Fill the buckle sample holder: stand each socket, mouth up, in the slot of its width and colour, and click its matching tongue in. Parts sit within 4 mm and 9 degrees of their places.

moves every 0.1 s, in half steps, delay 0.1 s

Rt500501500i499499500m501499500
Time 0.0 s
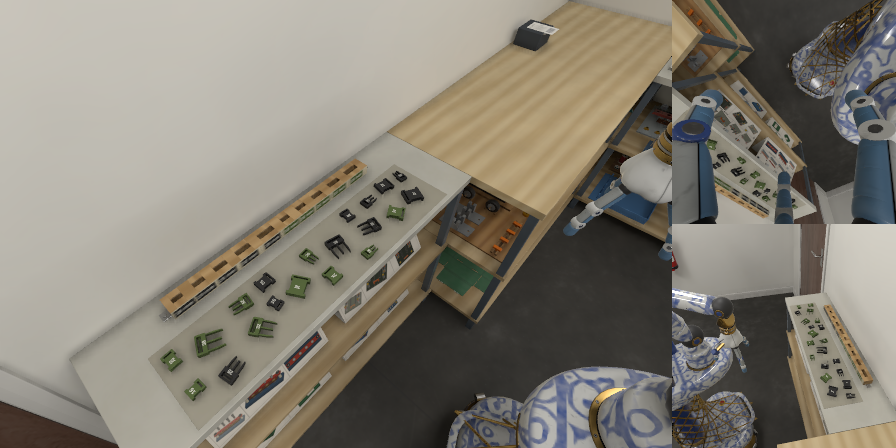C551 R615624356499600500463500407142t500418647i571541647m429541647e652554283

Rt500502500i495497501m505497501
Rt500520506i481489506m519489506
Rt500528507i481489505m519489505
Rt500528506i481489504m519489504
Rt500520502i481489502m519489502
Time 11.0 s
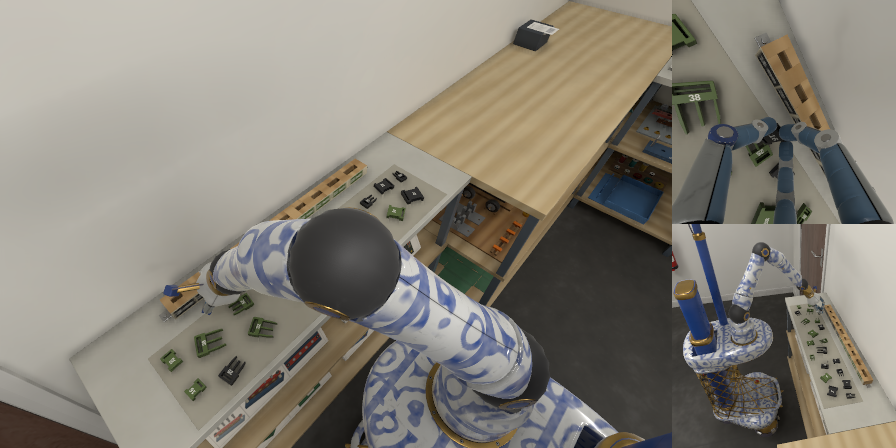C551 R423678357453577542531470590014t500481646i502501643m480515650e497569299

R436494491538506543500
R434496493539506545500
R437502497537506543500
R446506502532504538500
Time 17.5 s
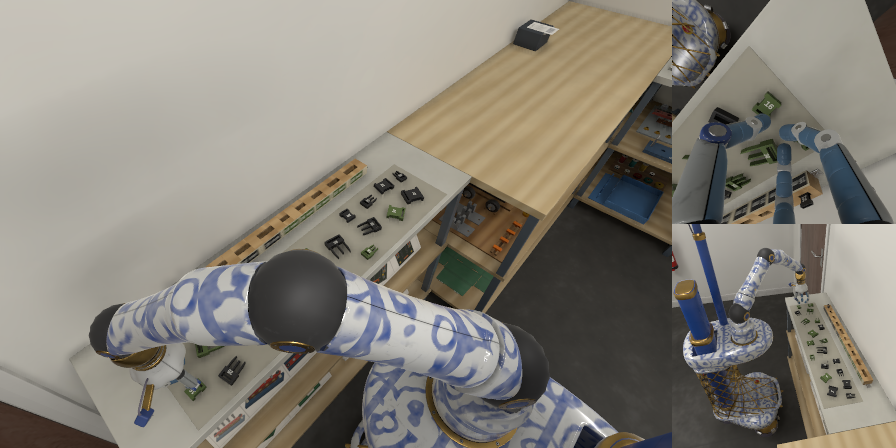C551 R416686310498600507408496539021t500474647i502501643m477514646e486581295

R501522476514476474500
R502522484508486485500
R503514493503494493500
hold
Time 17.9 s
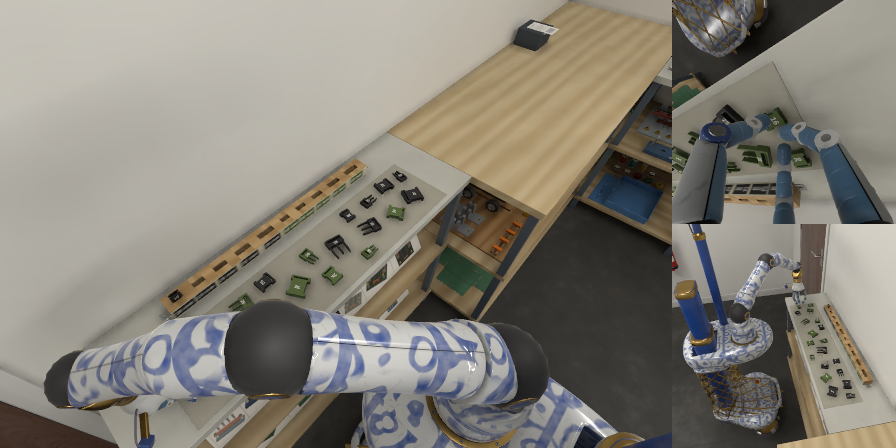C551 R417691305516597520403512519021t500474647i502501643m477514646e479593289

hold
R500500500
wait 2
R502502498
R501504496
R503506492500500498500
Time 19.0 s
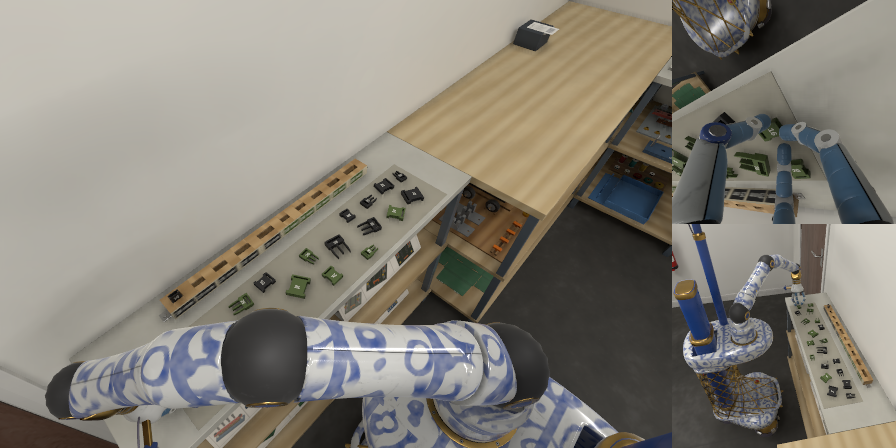C551 R417694303517597520403513519021t500474647i502501643m477514646e478595288

R500510500
R500510502
R500508500
R500504500
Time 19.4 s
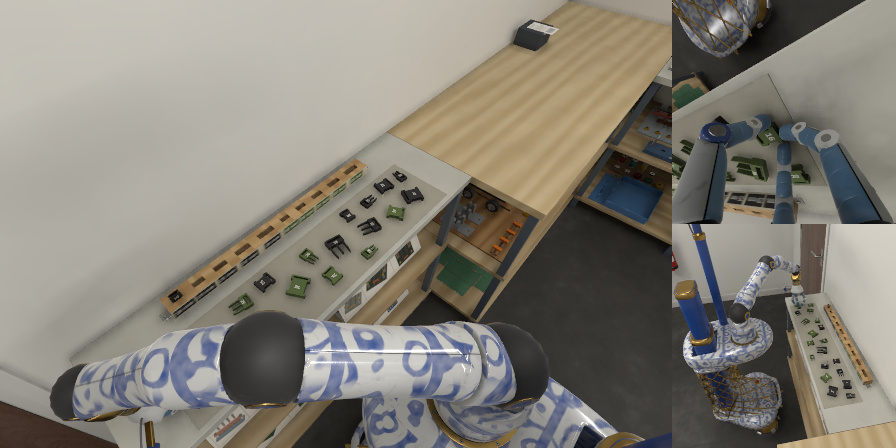C551 R417696303517597520403513519021t500474647i502501643m477514646e478595288

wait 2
Rm500499501
Rt500505500m503498501
hold
Rt500505500
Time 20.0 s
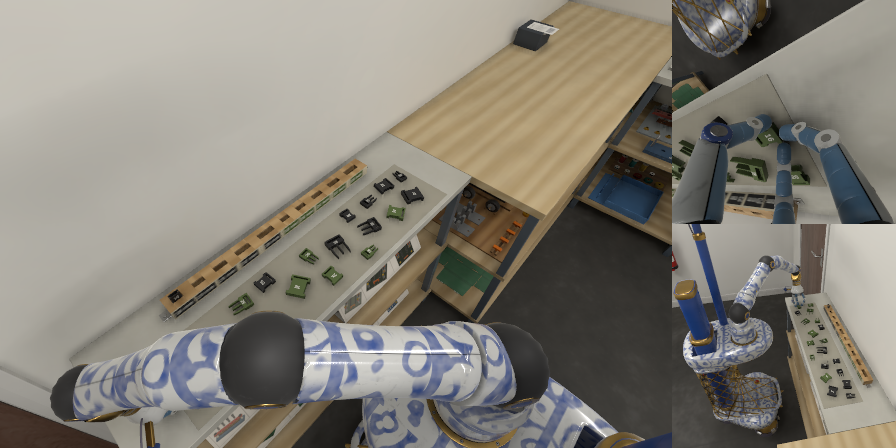C551 R417696303517597520403513519018t500478647i502501643m478513647e478596288

Rt500503500m502498501
Rt500503500m503498501
Rt500504499
Rt500505498
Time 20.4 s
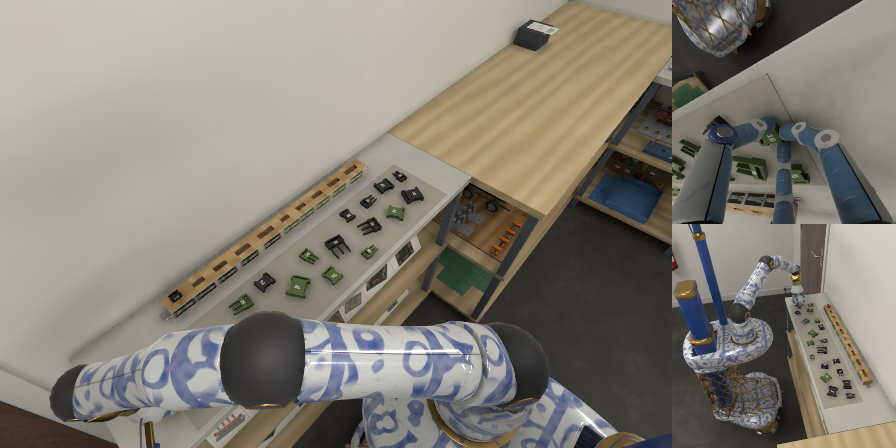C551 R417696303517597520403513519016t500480647i502501643m478513648e478595288

Rt500505498
Rt500505498
Rt500504498m502497499
hold
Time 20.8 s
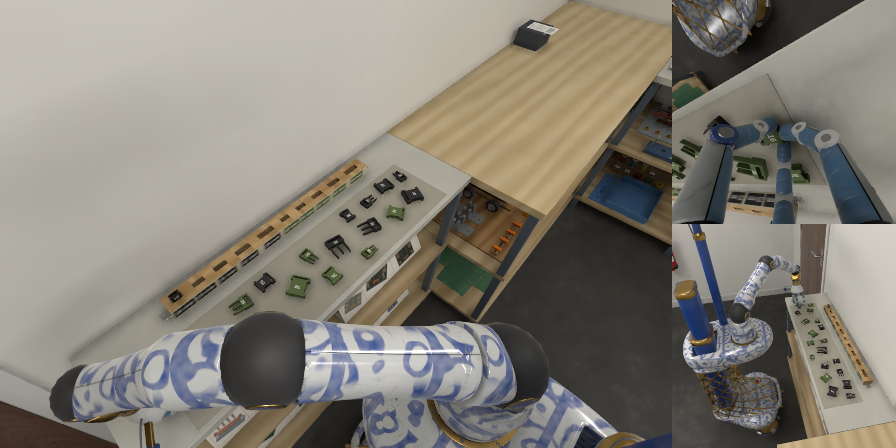C551 R417696303517597520403513519015t500482646i502501643m478513649e478595288

Rt500502498
Rt500501499
Rt500499500
Rt500500501
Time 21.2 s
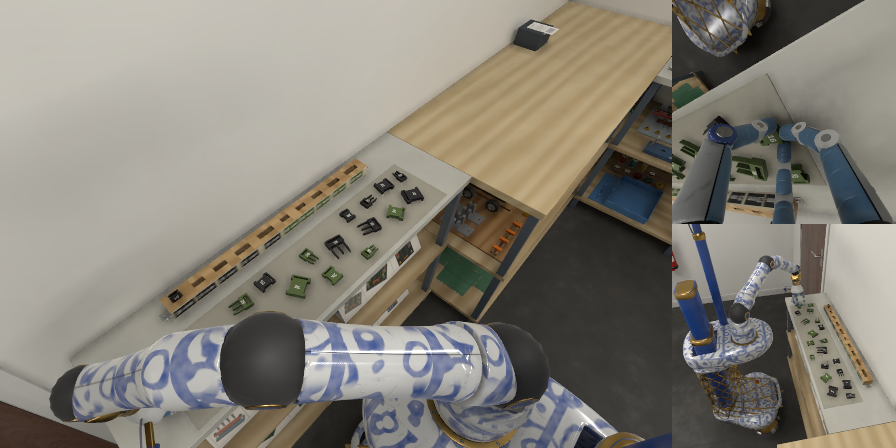C551 R417696303517597520403513519015t500481646i502501643m478513648e478595288

Rt500500501
Rt500501501
Rt500503500
hold
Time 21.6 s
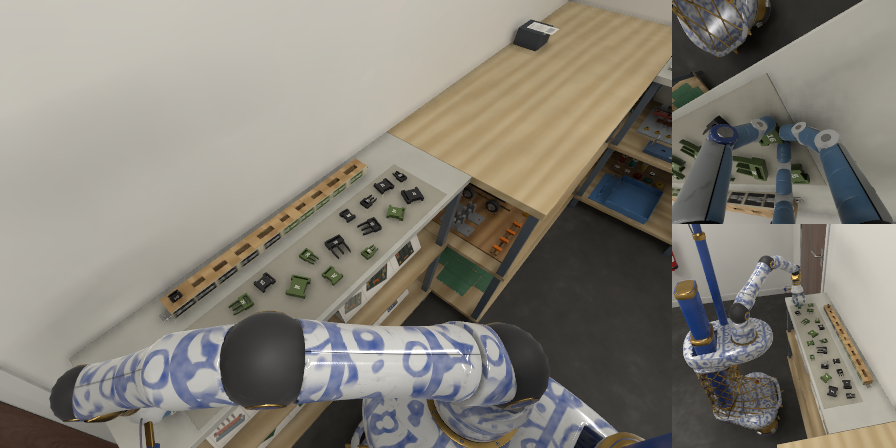C551 R417696303517597520403513519016t500480648i502501643m478513648e478595288

R503498504t500504498
R508482513499504504500
R516464530499512510500t500502498
R533452558499524524500t500501498m503497500
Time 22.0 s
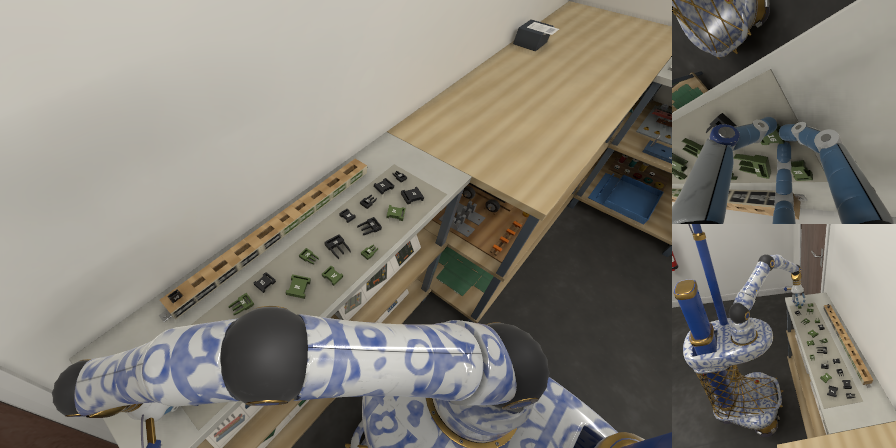C551 R418694305515597519403511521015t500482647i502501643m477513649e479594289

R546454582499536536500t500500499
R557460603499548547500
R562468610497554553500
R567476614498556557500t500502500
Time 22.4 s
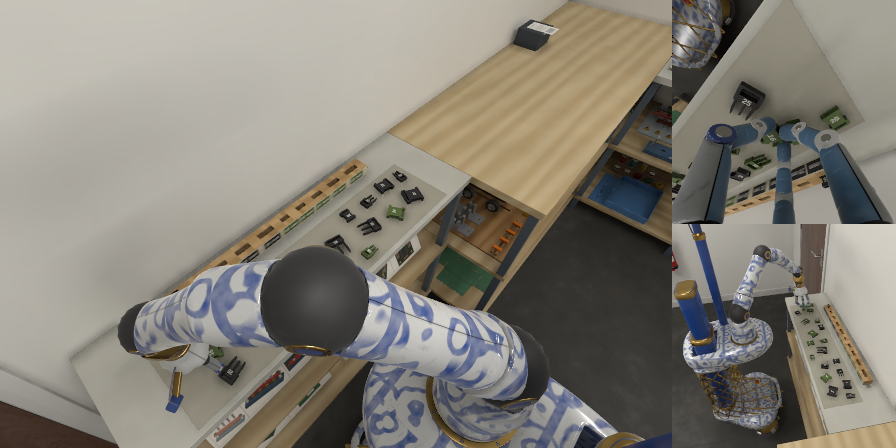C551 R428684326488598518417480552015t500480646i502501643m478513649e496570296

R567480616498556557500t500502501m502498500
R565484618498556557500
R563488618498554557500
R559490615500552555500
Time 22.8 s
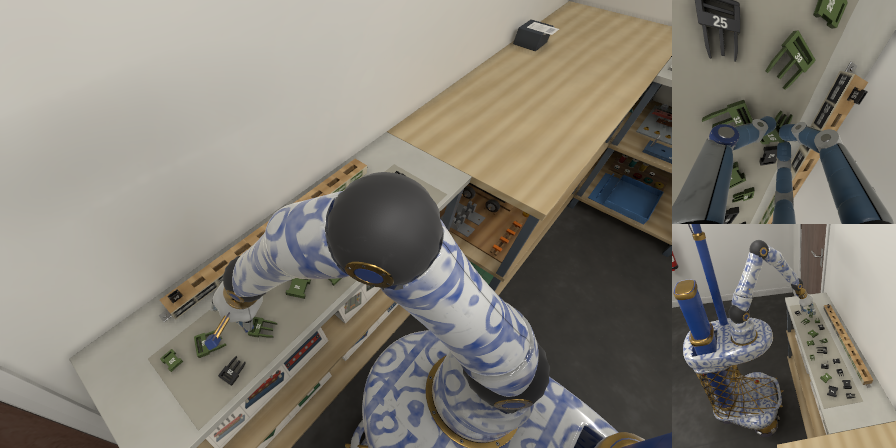C551 R441680351459587528459455579015t500481647i502501643m478513650e509560308

R555490613501548552500
R551492616502546554500
R551494618502544556500e519522590
R548496622504542556500
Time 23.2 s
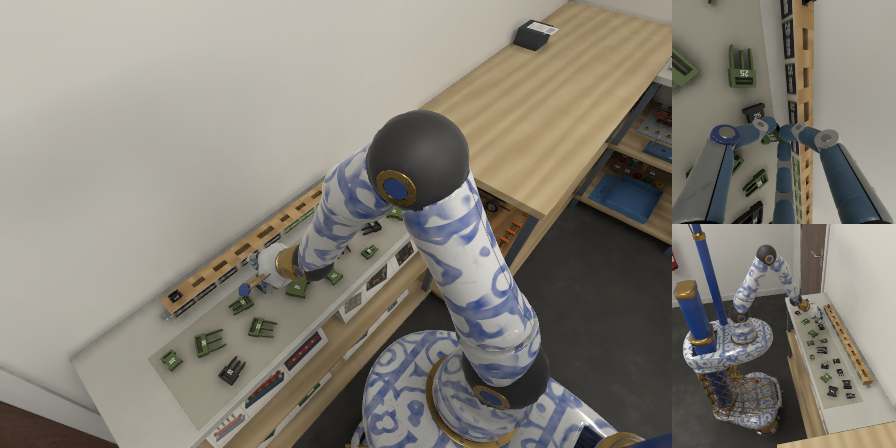C551 R452678374443569544502447585015t500481648i502501643m478513650e516560323

R542498623506536556500
R536500624510530555500
R529504619511522551500
R515508603514514538500
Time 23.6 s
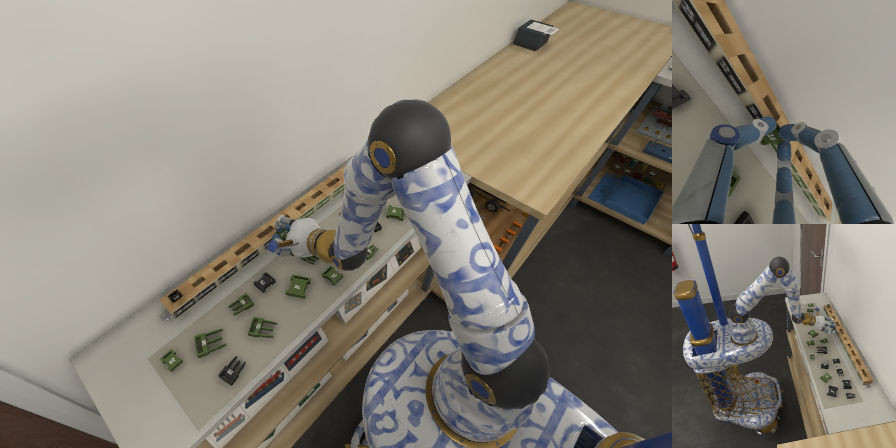C551 R461677403434539564546454576015t500481648i502501643m478513650e518573348

R502510583514506524500
R492512556510502513500
R489510534507500505500
R490506516
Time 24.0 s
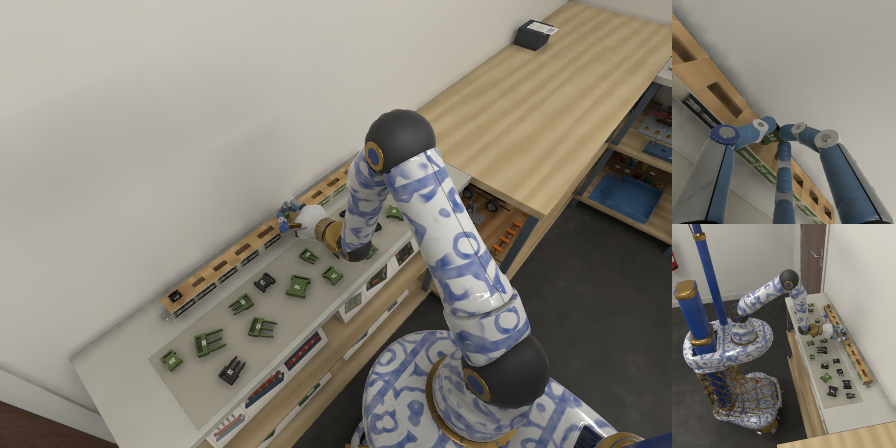C551 R461678416432527568554455571015t500481648i502501643m478513650e518583357

hold
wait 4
R500500498
hold
hold
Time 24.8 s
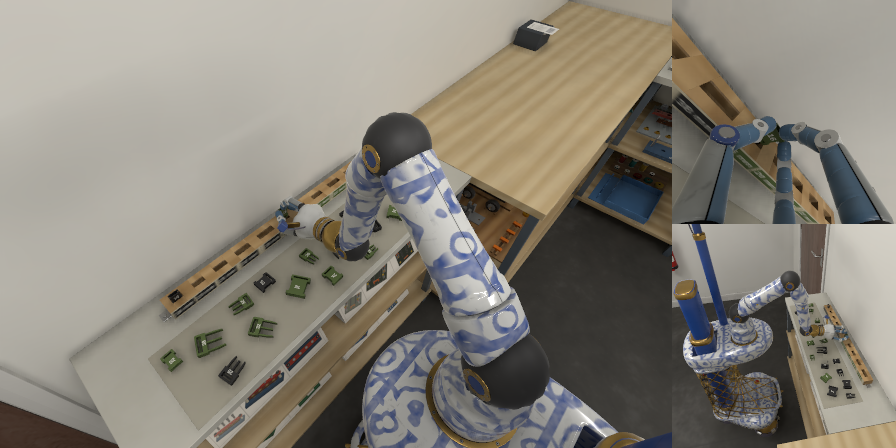C551 R460679416432526568553454571015t500481648i502501643m478513650e517583357

hold
R500502500502504500500
R498502500505512495500
R498504500505514495500
R498506500
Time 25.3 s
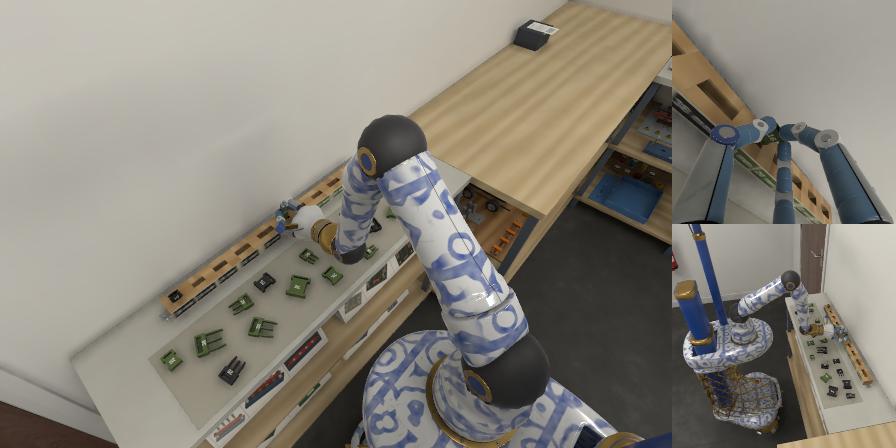C551 R460679416437526573557451566015t500481648i502501643m478513650e514584356

R500506502
R502506502
R504504501
R502504502
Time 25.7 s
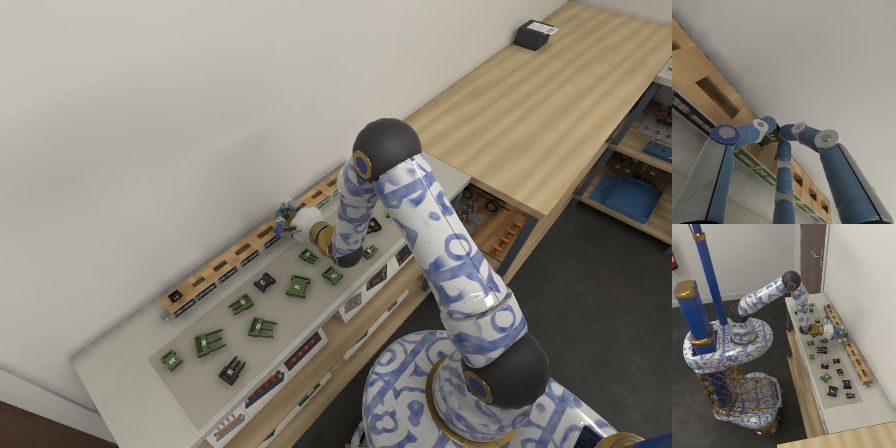C551 R461681417438526574557451566015t500481648i502501643m478513650e514585356

R500506500502500498500
R495508497507500493500
R495508495511500490500
R495508495511500490500
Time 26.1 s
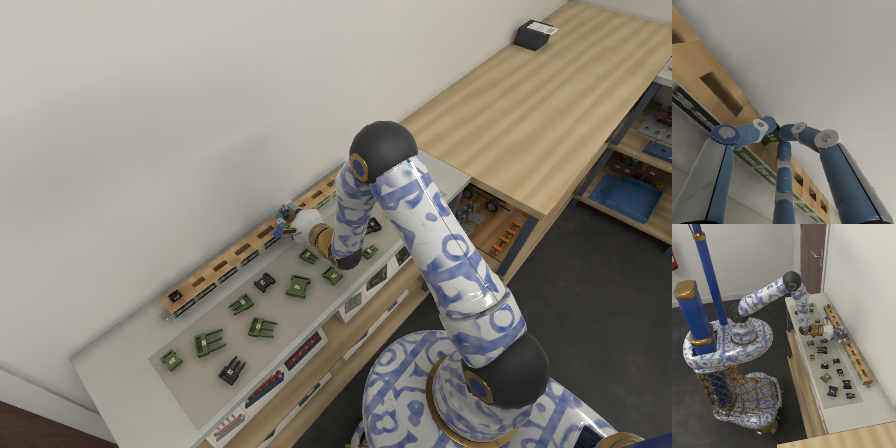C551 R460682417438525575555447564015t500481648i502501643m478513650e513586356

R495510497509500493500
R498512498505502493500
R500510498
R500506498502500500500
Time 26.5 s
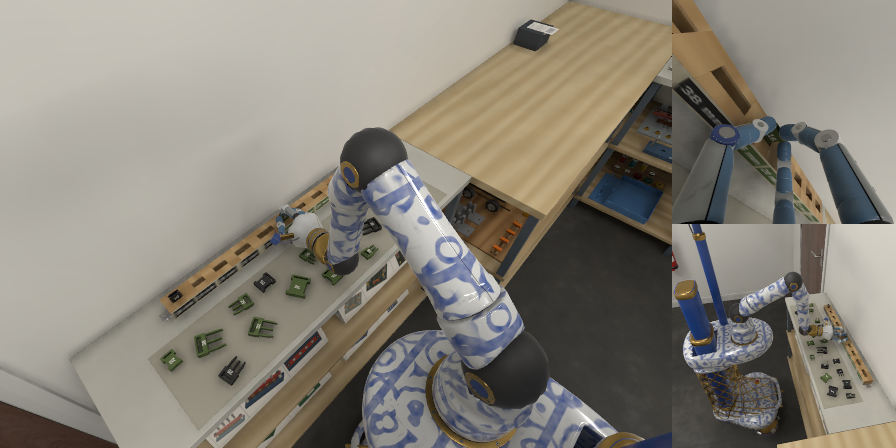C551 R459684416440525576553441561015t500481648i502501643m478513650e509589356

hold
R500502500500500500500
R500500500
hold
Rt500497499i502501501m497501499
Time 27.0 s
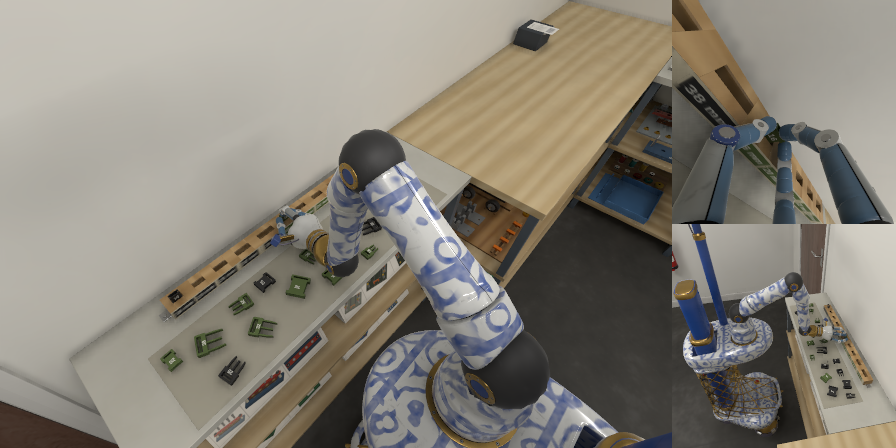C551 R459685416440524576553440561015t500481647i502501643m478513650e509589356

Rm496500499
Rt500496499
Rt500495500m497501499
Rt500494500
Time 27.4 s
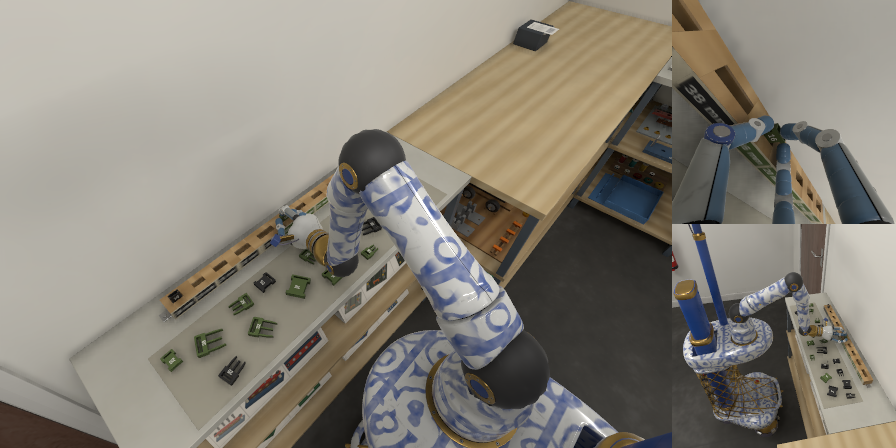C551 R459685416440524576553440561022t500477646i504502644m475514649e509589356

Rm500501499
Rt500494501m502500499
Rt500494501
Rt500494502m502499499
Rm502499499
hold
Rt500497501
Rt500499501
R504500497500500498500t500500501
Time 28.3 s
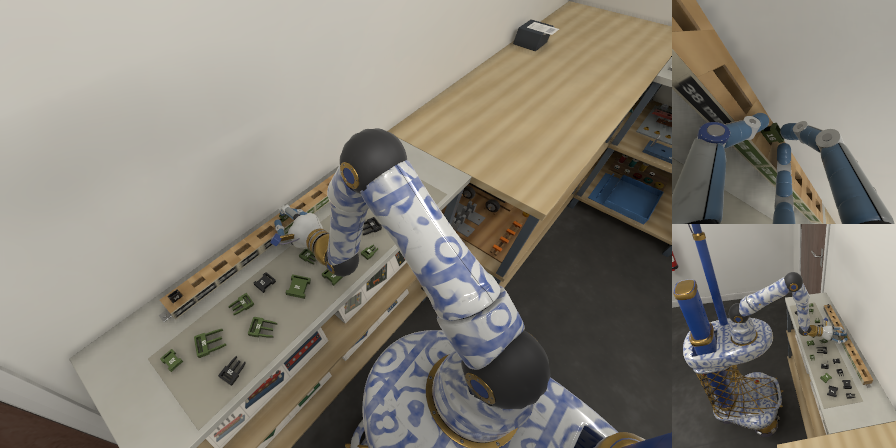C551 R460684416440525576553441561023t500472647i504502644m477513647e509589356

R518492485499498492500t500501500
R536484473495496480500t500501499
R555482464494488460500
R567486460491480441500
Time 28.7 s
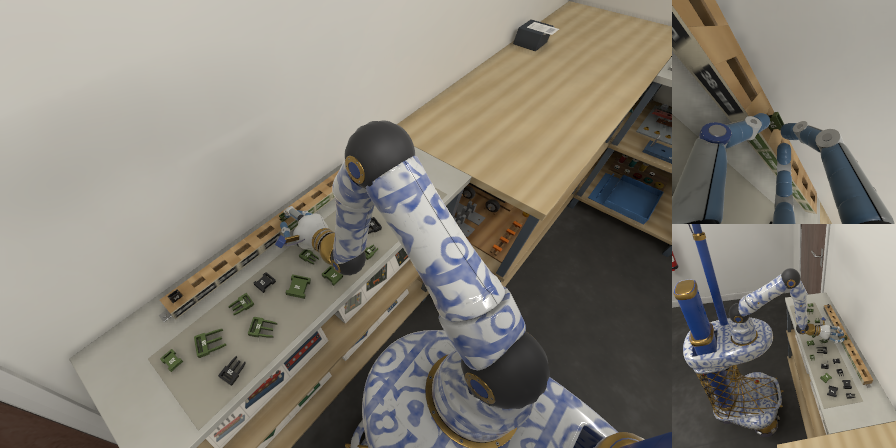C551 R466682411441536573541435565023t500473647i504502644m477514647e513580351

R575492459492474430500
R577496459491468426500
R575500463491462426500
R570502466492460428500
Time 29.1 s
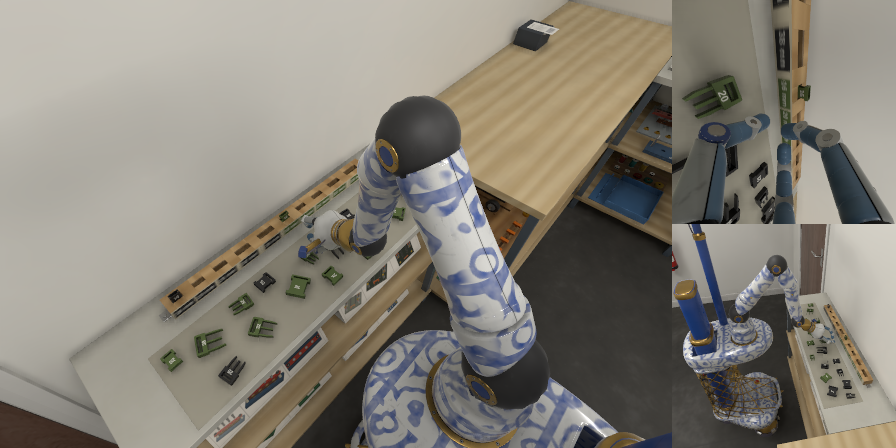C551 R482682402453566558491431572023t500473647i504502644m477514647e522564338

R568504468490458429500
R564506469488454431500
R563508473484452434500
R559508477482452434500
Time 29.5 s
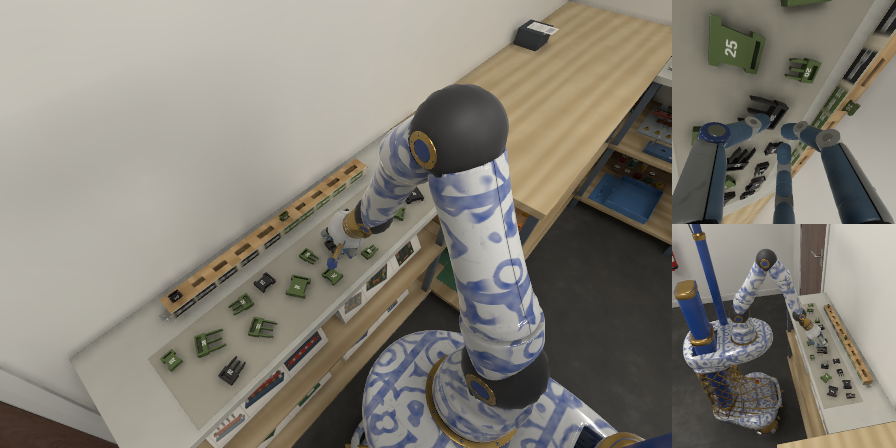C551 R496685394474588539439454564023t500473647i504502644m477514647e531558333

R556508482481452436500
R548512481479454440500
R538516482479458451500
R528518486478466461500
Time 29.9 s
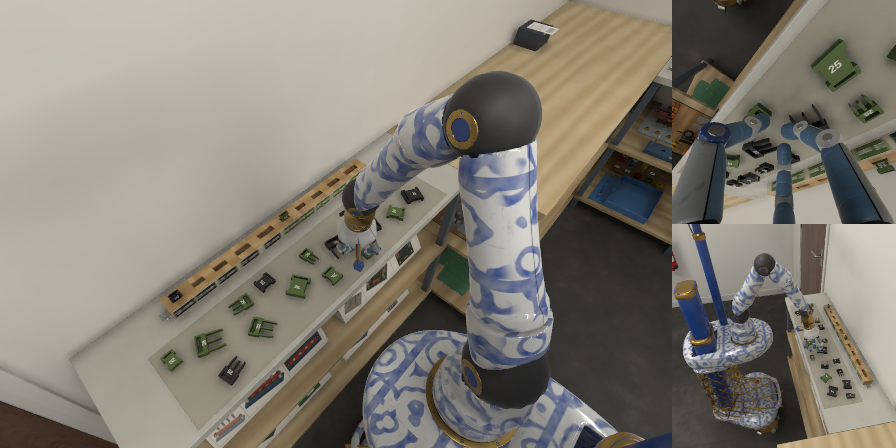C551 R507688389503597522410493542023t500473647i504502644m477514647e538560340

R519520491482478472500
R512520496489488481500
R504512497
hold
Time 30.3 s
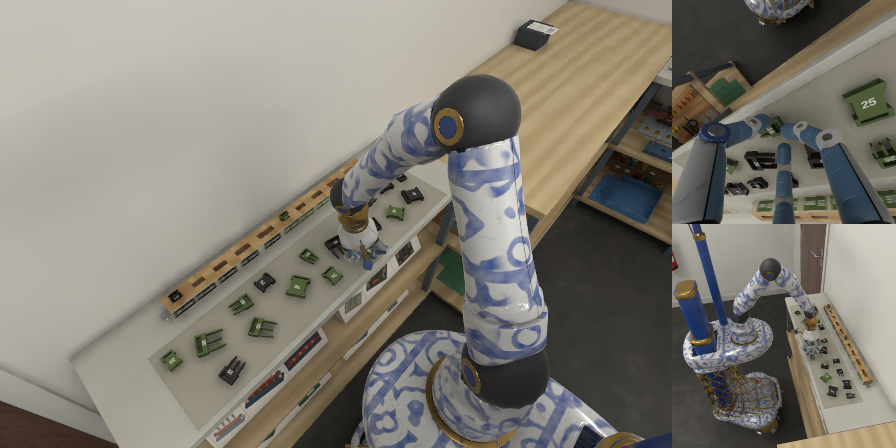C551 R510691388515598514406510531023t500473647i504502644m477514647e536564345

R500500500
R500500500498500500500
hold
R500500500500500500500
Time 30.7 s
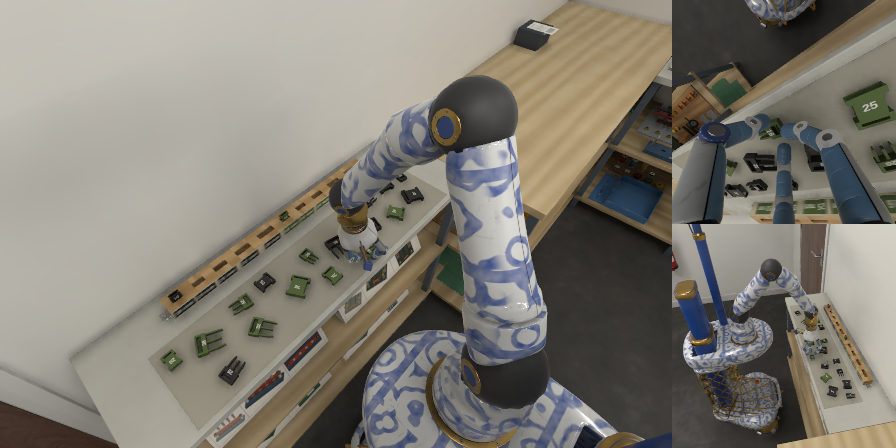C551 R510692387515598513406510531023t500473647i504502644m477514647e536564346

hold
hold
R500500502
R499502504
R497506505500502500500
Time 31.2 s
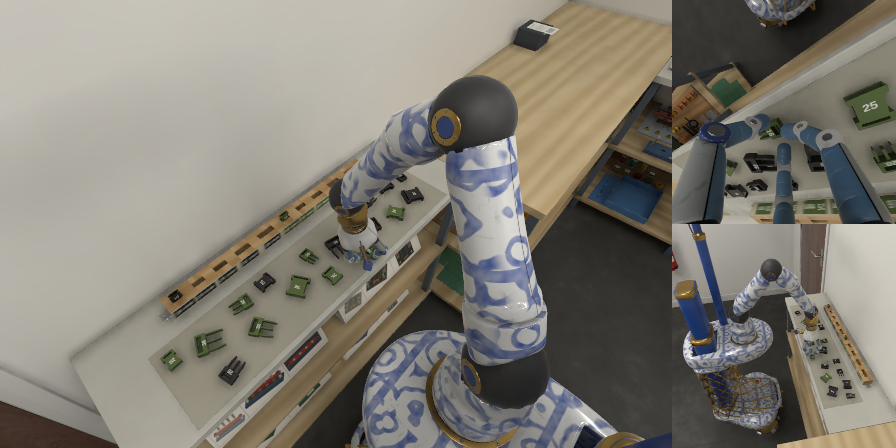C551 R510692388515598514406510531023t500473647i504502644m477514647e536564346

R497510505
R498512502
R500512500
R500510498
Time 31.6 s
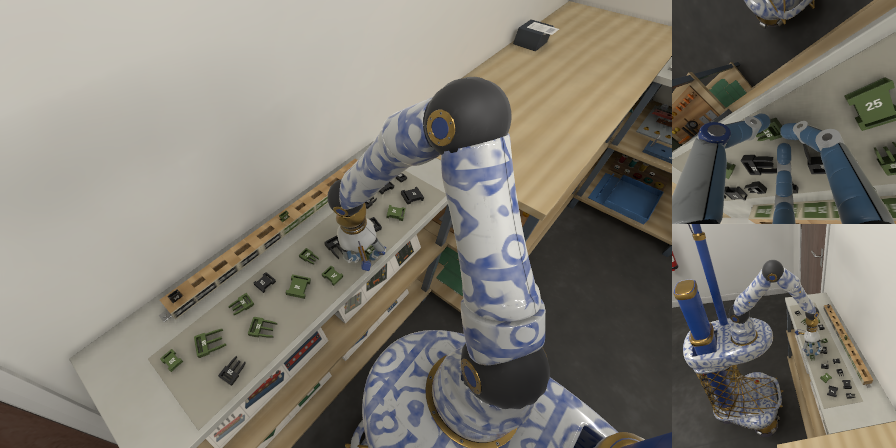C551 R509694389515598514406510532023t500473647i504502644m477514647e535566348

R500510500
R500508500
R500506500
hold
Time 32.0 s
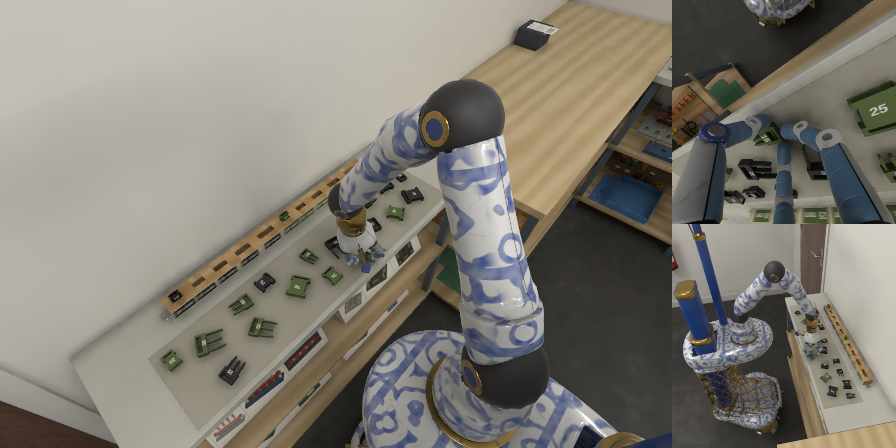C551 R509696389515598514406510532022t500473647i504502644m477513647e534567348

hold
Rt500505501m503498501
hold
Rt500505500
Rt500507498m502499500
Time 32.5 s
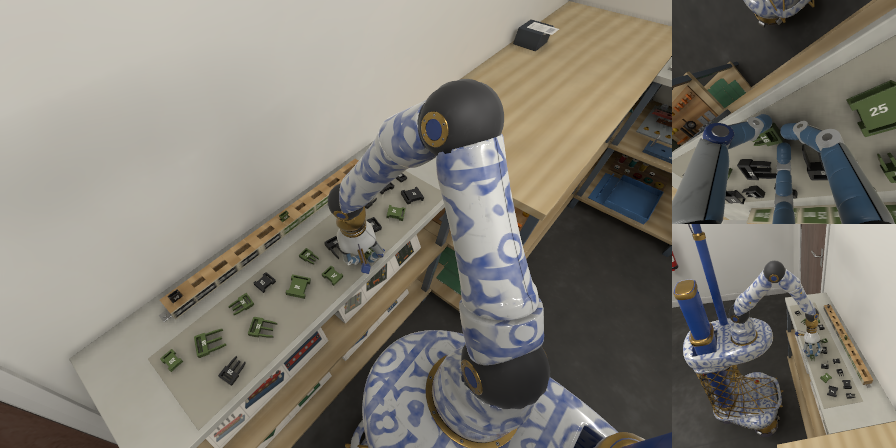C551 R509696389515598514406510532020t500476648i504502644m478513648e534567348

Rt500509498
Rt500507498
Rt500506498
Rt500504498
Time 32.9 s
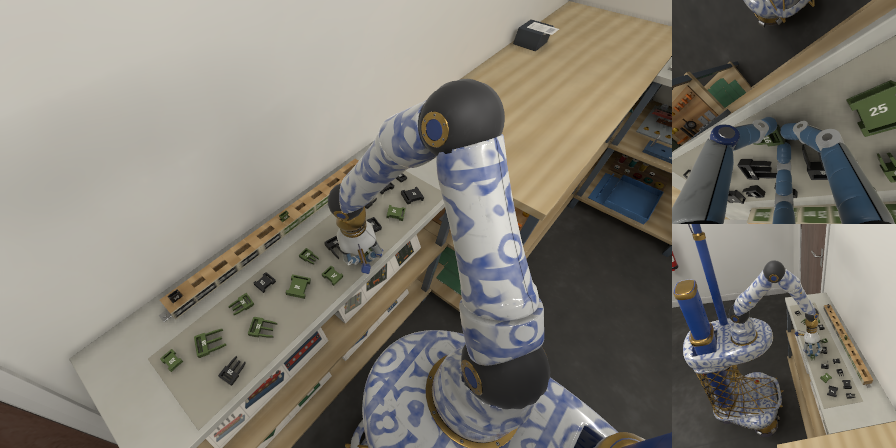C551 R509696388515598514406510532016t500482647i504502644m477513648e534567348

Rt500502498
Rt500500499
Rt500499499
Rt500498500
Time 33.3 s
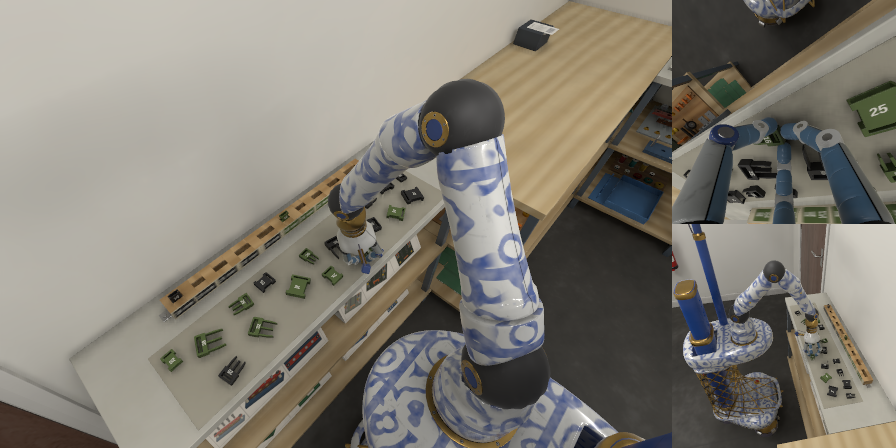C551 R509696388515598514406510532016t500482646i504502644m477513648e534567348

hold
Rt500500501
Rt500501501
Rt500503501
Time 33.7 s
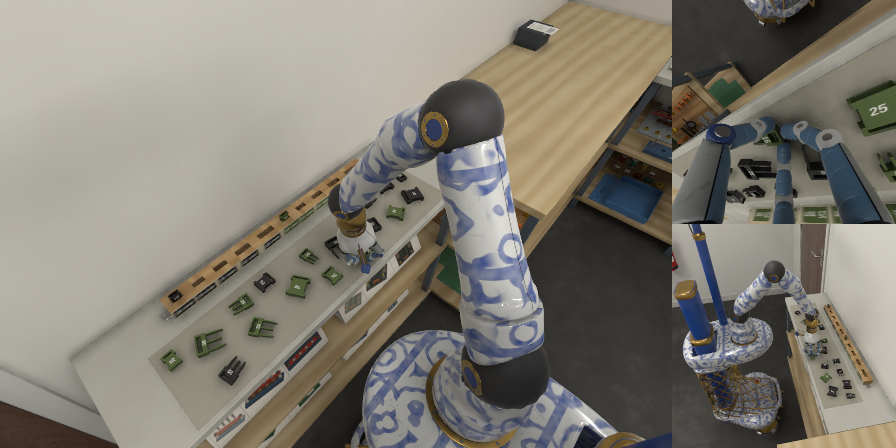C551 R509696389515598514406510532018t500479646i504502644m478513648e534567348

Rt500504500
Rt500505499
R496488503503502504500t500505498
R489466506509504509500t500505497
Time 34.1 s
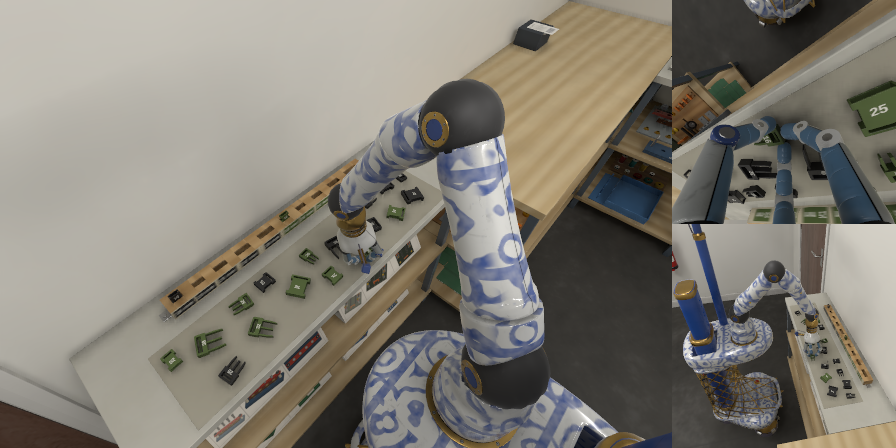C551 R509695388515598514406510532017t500481648i504502644m478514648e534566348

R477450511516514524500t500501498
R464448517520528542500t500499498m502498499
R455454523520540556500t500497499
R447460526517546562500
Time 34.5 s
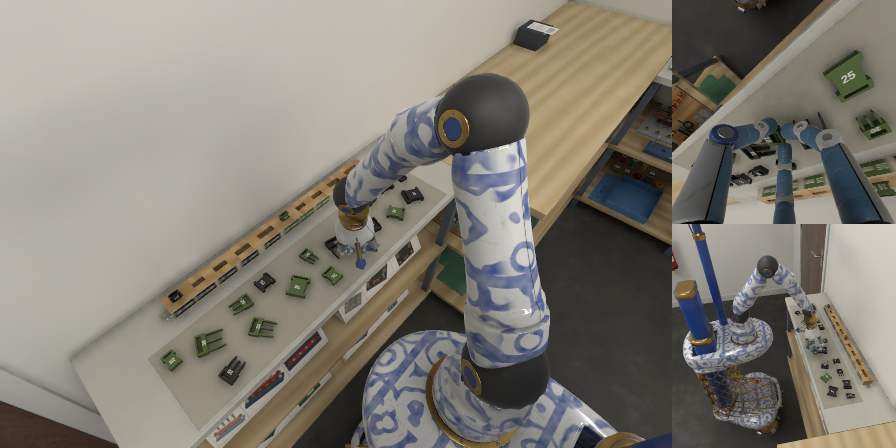C551 R503686392497597525412486546017t500481645i504502644m478514648e538559338

R443466528514546567500
R439472529512544567500t500503502
R438474531508544570500t500503502
R436476531506544572500
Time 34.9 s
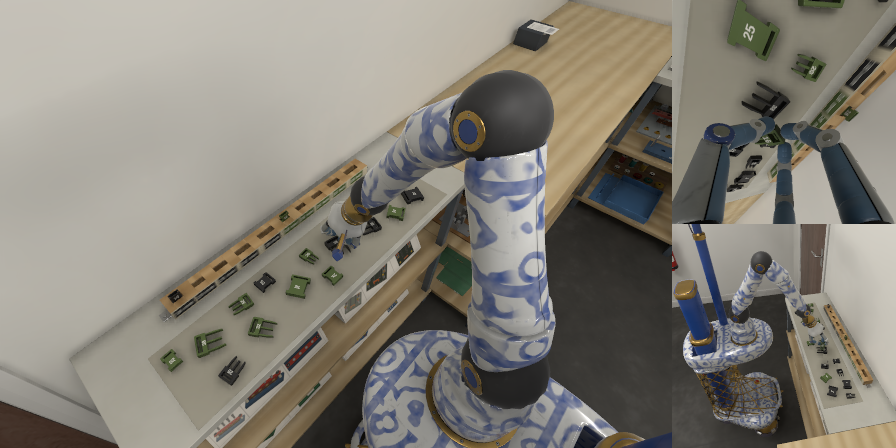C551 R492679398469587539442450565017t500480646i504502644m478513648e538557335

R436478535504542572500t500503500
R430482534505538574500t500503499
R428484537505536576500t500502498
R428488537505532574500
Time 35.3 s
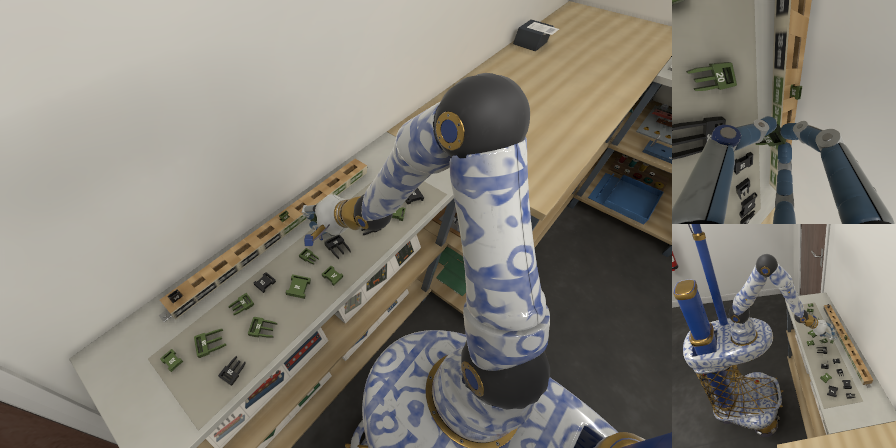C551 R477674406445562555495431573017t500482648i504502644m478514648e535562342

R434492536506526568500
R442498533507518560500
R455504525506512544500
R468510519506506527500
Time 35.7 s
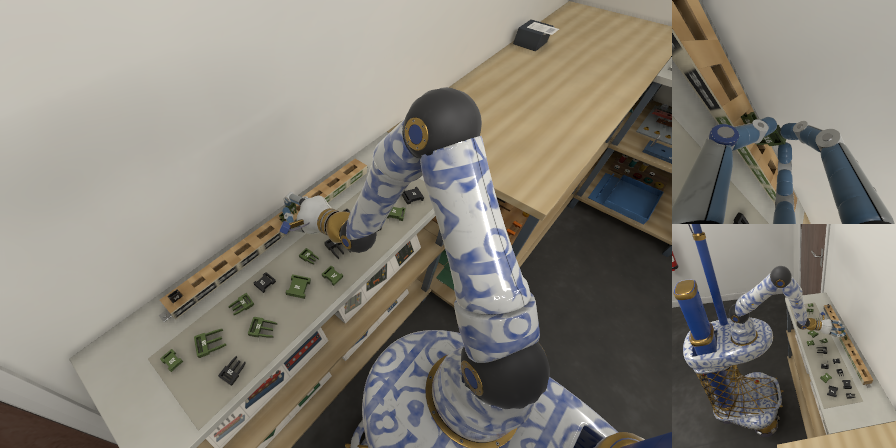C551 R464671414435531569541438567017t500482646i504502644m478514648e530575356

R483510510504502514500
hold
hold
hold
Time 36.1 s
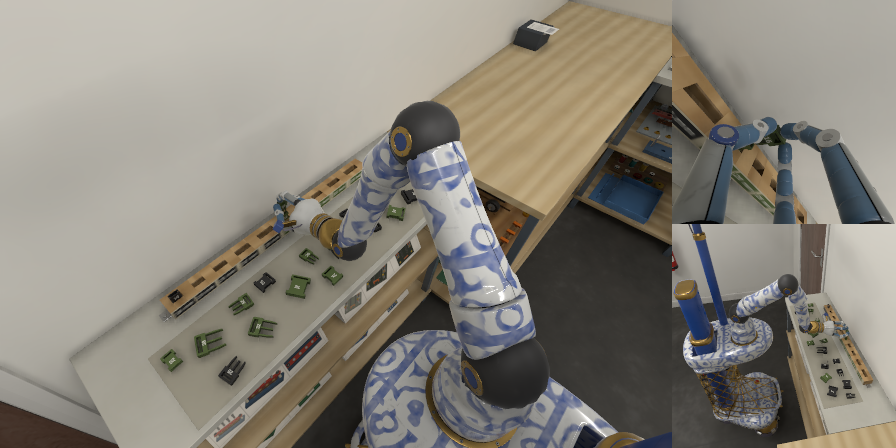C551 R460672416433521571550442564017t500482646i504502644m478514648e527582361

R496502501499504496500
R494504501497508492500
R496504499497508492500
R498506498
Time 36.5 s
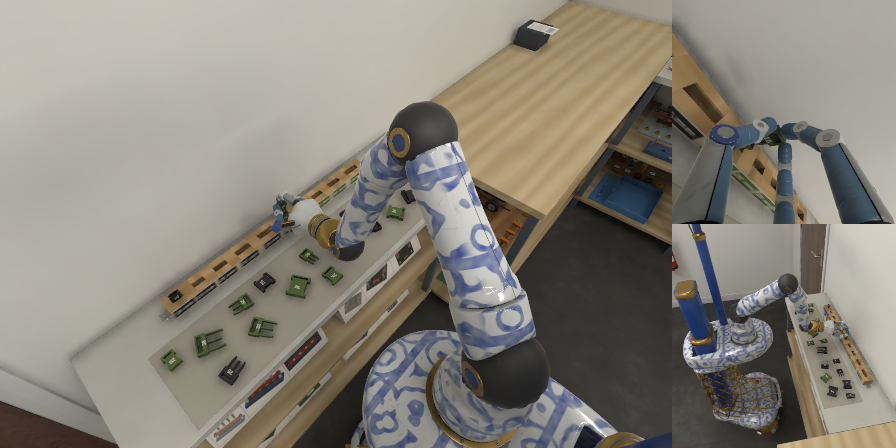C551 R459673416436523573551441563017t500482646i504502644m478514648e526581360

R500508500
R500510500
R500510500
R500512500
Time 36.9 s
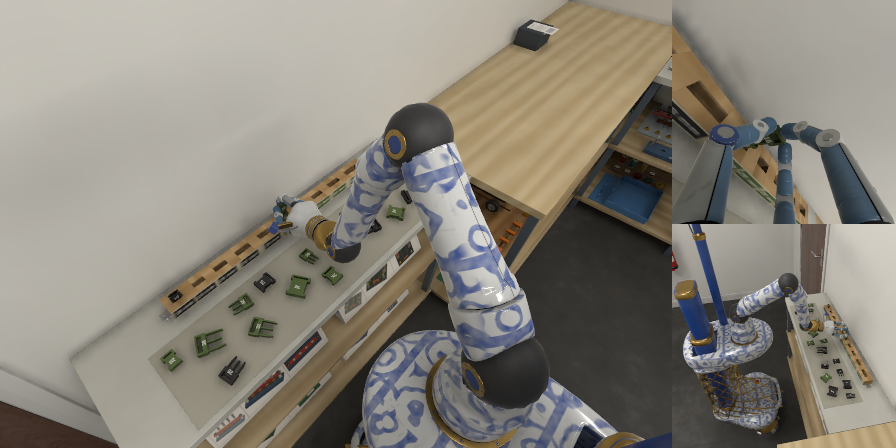C551 R459675416438525574551441563017t500482646i504502644m478514648e525582361

R500512500
R500512500
R500512500t500498501i498499500
R500514500t500497501i497498500
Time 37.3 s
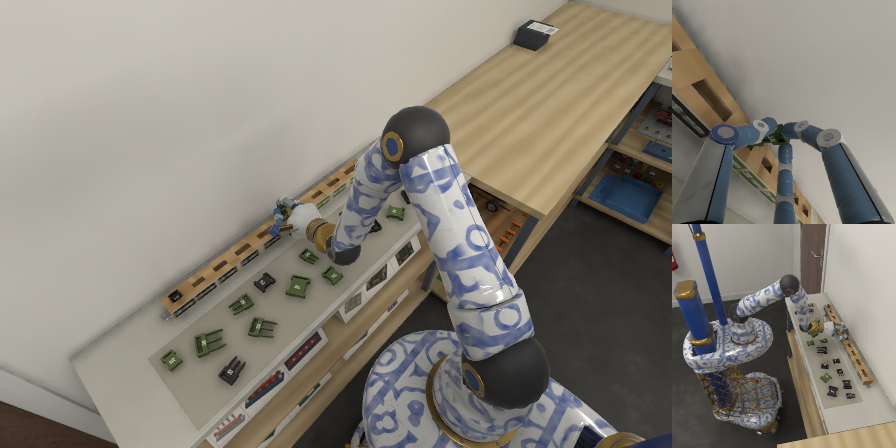C551 R459676416437525574551441563018t500482646i506504644m478515648e524584361

R500516502t500497501m501499500
R500498502m500501500
Rt500501500i493496497m501500500
hold
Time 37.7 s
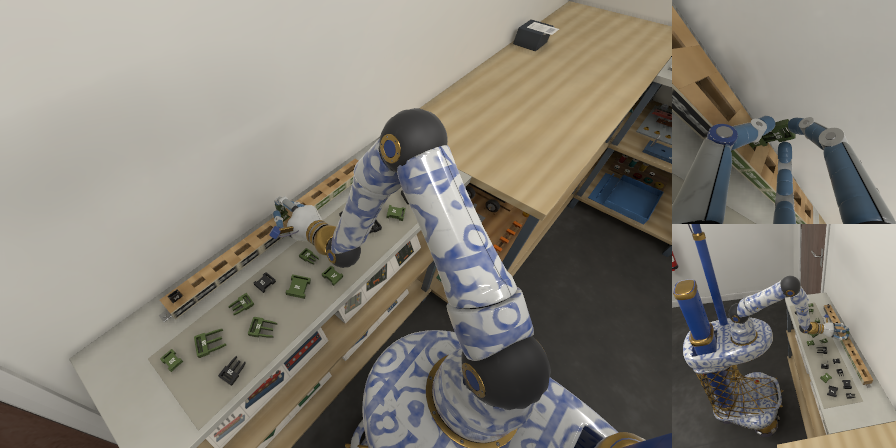C551 R459677416437525574551441563022t500479647i509505648m479514648e524584362

hold
hold
hold
hold
Ri497498499
